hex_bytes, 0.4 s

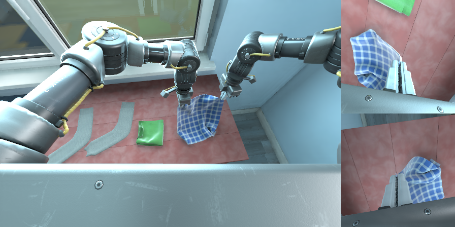R 273 593 421, 0 100 0, 24 0 -97, 3. L 53 593 377, 0 100 1, -18 -1 98, 3. Base. Head 0 61. Camera 1550, 0 88 48, 100 0 0

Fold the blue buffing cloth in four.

7FD78833D8117FA9CFFFF92EA1934B80E7FC974FF1800800800800800
